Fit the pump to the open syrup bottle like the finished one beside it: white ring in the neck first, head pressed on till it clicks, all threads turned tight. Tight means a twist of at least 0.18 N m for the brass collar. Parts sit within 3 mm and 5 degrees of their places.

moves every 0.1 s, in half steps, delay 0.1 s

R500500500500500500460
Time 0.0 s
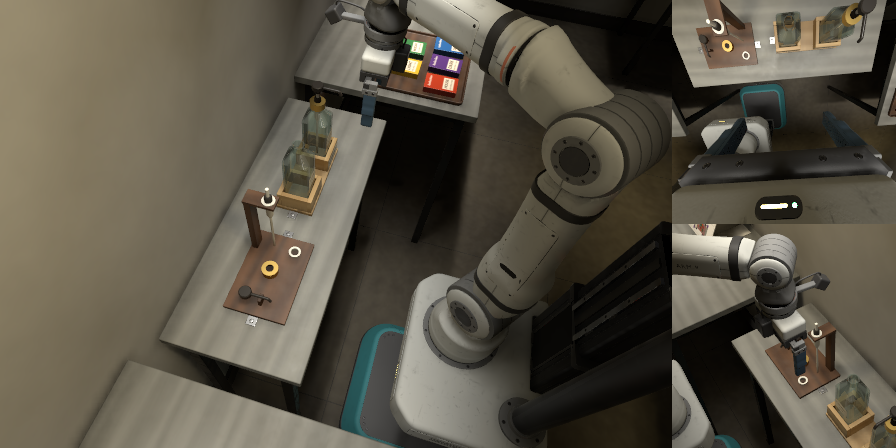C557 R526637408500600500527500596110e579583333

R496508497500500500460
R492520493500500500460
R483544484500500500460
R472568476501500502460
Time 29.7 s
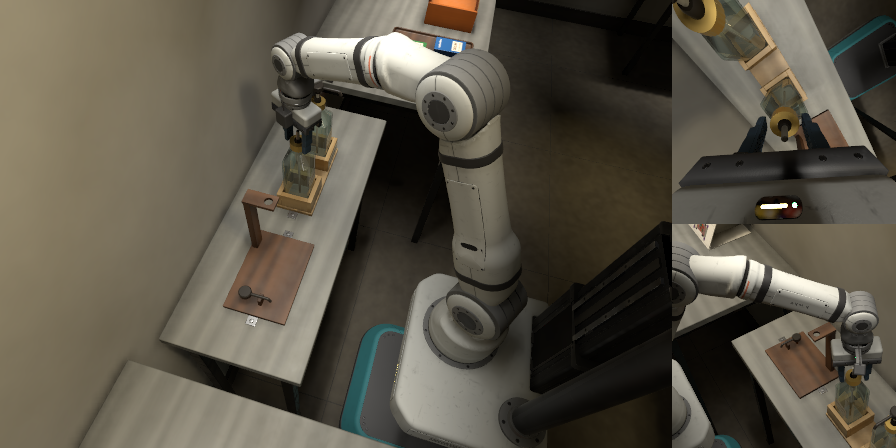C557 R488685426500600500578500437049e548594364

R500498500500386500500
R501500502499386498500
R500500500499388498500
R500500500500388500500
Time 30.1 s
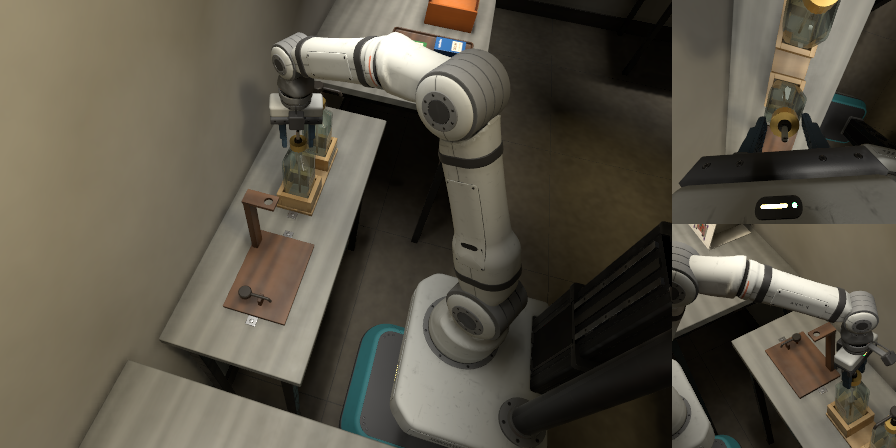C557 R488685427500600500599500516049e548594364

R502498499500388500500
R502498499500388500500
R500500500500386500500
R500500500500386500500
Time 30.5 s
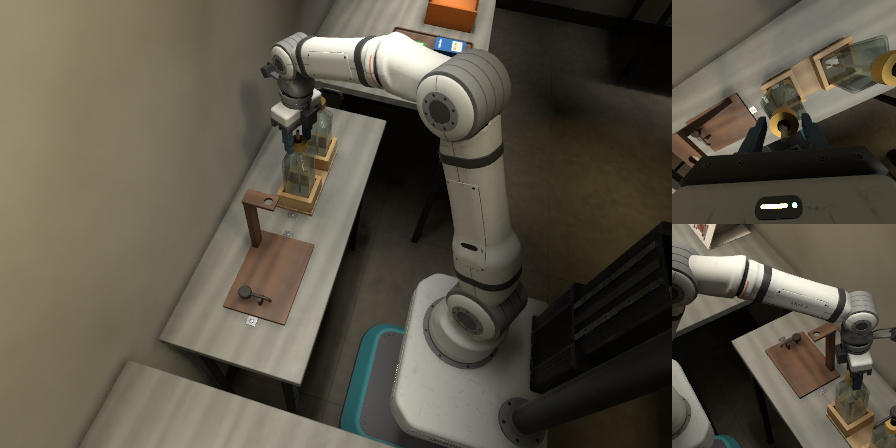C557 R488685426500600500555500584049e548594364

R500500500499388498500
R500500500499388498500
R500500500500388500500
R500500500500386500500
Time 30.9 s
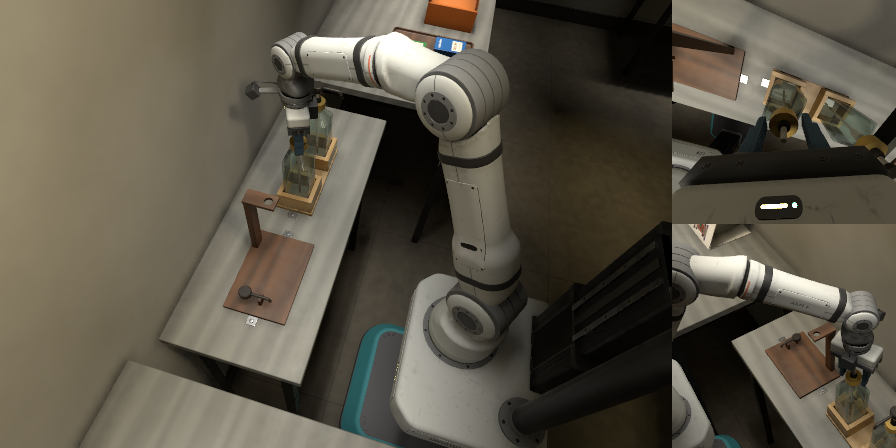C557 R488685426500600500474500597049e548594364

R500498500500386500500
R500500500500388500500
R500500500500388500500
R500500500500388500500
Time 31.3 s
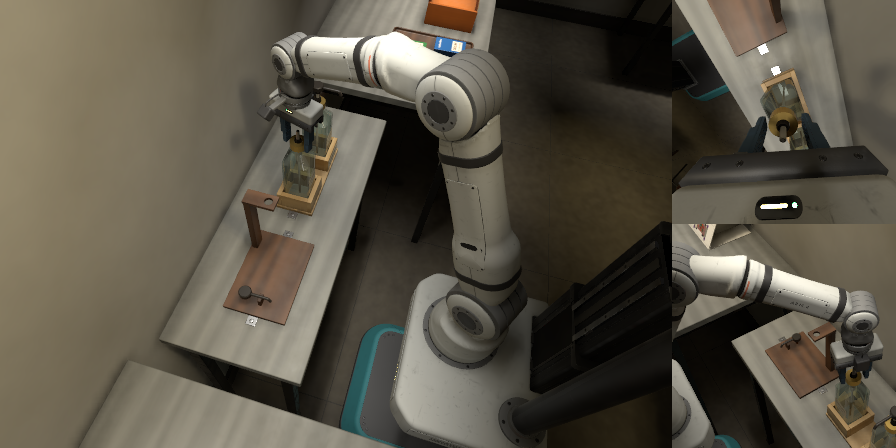C557 R488685426500600500416500555049e548594364

R500498500500388500500
R502498499500386500500
R502500499500394500481
R500500500500434500500
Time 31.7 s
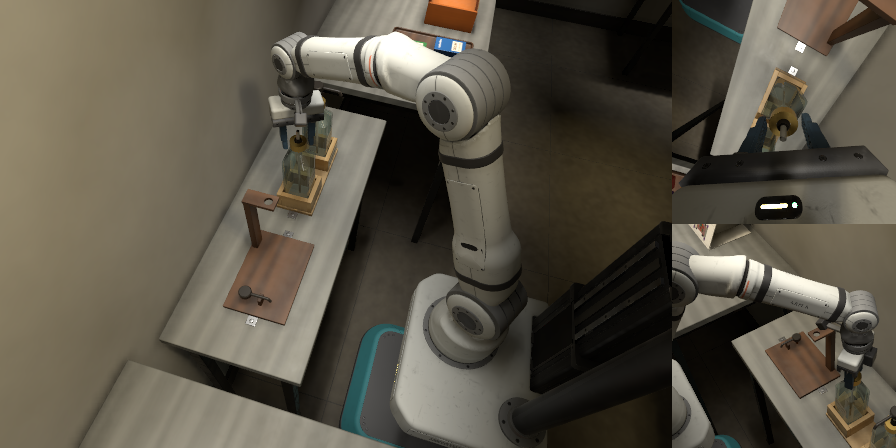C557 R488685426500600500406500465049e548594364

R500500500500476500500
hold
R500500500500500500500
hold
